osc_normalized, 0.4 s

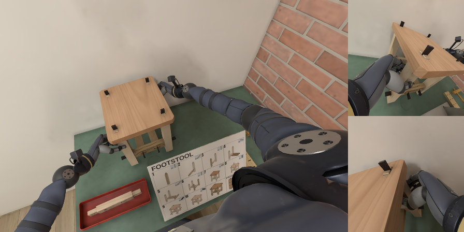R 691 -263 227, 29 76 -58, 93 -36 0, 31, tips 14 24 124, 21 69 126, 3 71 125, -13 68 121, -28 67 109. L 517 -32 227, -14 -89 -43, -99 16 0, 30, tips 14 -24 124, 19 -69 126, 4 -69 126, -13 -68 122, -28 -64 109. Base. Head -32 52. Camera 119 -41 833, 52 -32 -79, -53 -85 0

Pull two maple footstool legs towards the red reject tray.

[0.000, 0.000, 0.000, 0.000, 0.000, 0.000, 0.66, 0.009, 0.001, 0.000, 0.000, 0.000, 0.000, 0.000, 0.000, 0.000, 0.000, 0.000, 0.000, 0.000, 0.000, 0.000, 0.000, 0.000, 0.000, 0.000, 0.000, 0.000, 0.68, 0.000, 0.000, 0.000, 0.000, 0.000, 0.000, 0.000, 0.000, 0.000, 0.000, 0.000, 0.000, 0.000, 0.000, 0.000, 0.000, 0.000, 0.030, 0.000, 0.000]
